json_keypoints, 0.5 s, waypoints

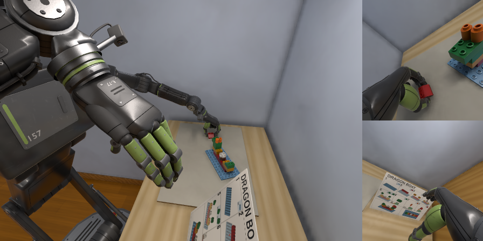R 463 -58 438, 0 0 -100, 100 0 0, 96, tips 15 -12 123, 21 106 124, 4 106 125, -13 107 122, -28 104 102. L 423 590 24, 1 -1 -100, -88 -48 0, 27, tips 15 -24 124, 24 -65 126, 6 -66 125, -10 -40 65, -21 -39 58. Base. Camera 611 -230 648, -35 77 -54, 91 41 -1
{"right": {"points": [463.9, -58.1, 557.8, 405.4, -58.2, 438.0, 521.4, -58.3, 437.6], "thumb": [14.9, -12.0, 123.1], "index": [21.1, 105.6, 124.2], "middle": [3.9, 106.3, 125.3], "ring": [-12.5, 106.7, 121.6], "little": [-28.2, 104.4, 102.2]}, "left": {"points": [422.2, 591.2, 144.2, 402.1, 578.3, 24.3, 443.5, 600.8, 24.2], "thumb": [14.8, -23.5, 124.5], "index": [23.8, -65.3, 125.6], "middle": [6.5, -65.9, 125.4], "ring": [-10.2, -40.5, 64.9], "little": [-21.2, -39.4, 58.4]}, "base": [0.0, 0.0, 0.000]}

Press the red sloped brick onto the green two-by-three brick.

{"right": {"points": [463.8, -58.0, 557.9, 405.3, -58.2, 438.1, 521.3, -58.3, 437.6]}, "left": {"points": [422.6, 591.6, 182.5, 409.5, 582.4, 62.5, 437.0, 597.4, 62.5], "thumb": [17.8, -50.5, 116.4], "index": [21.6, -51.2, 121.6], "middle": [5.4, -53.4, 120.4], "ring": [-10.1, -40.1, 59.3], "little": [-20.5, -39.4, 54.8]}, "base": [0.1, -0.1, 0.000]}
